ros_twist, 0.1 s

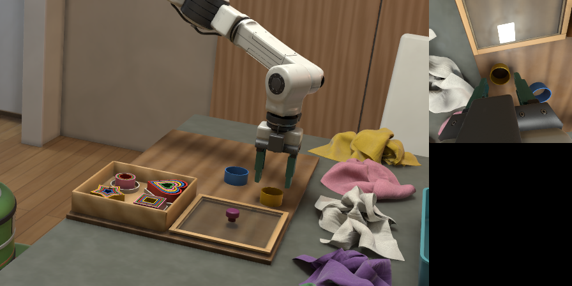R 929 -31 71, 0 0 -100, -99 -17 0, 58. Base. Camera 1384 -1466 643, -37 87 -32, 90 42 11

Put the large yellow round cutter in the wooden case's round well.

twist: {linear: {x: 0.000, y: 0.000, z: 0.000}, angular: {x: 0.00, y: 0.00, z: 0.00}}
gripper: {position: 0.058}
cmd_vel: {linear: {x: 0.000, y: 0.000}, angular: {z: 0.00}}
